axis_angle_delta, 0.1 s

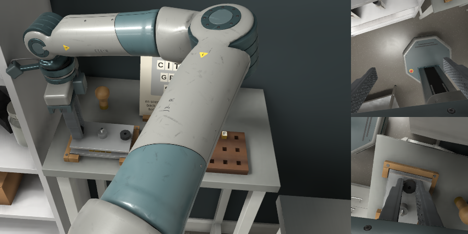R 544 -29 954, 2 -8 -100, 97 23 0, 23. L 331 162 1233, 0 0 -100, 0 -100 0, 128. Camera 6 -332 1611, 69 9 -72, 19 -98 6

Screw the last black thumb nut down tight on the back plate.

right position: 0.0 0.0 -0.1; rotation: -0.18 0.82 0.54 0.1; gripper: 3.8
left position: 0.0 0.0 0.0; rotation: -0.12 0.09 0.99 0.1
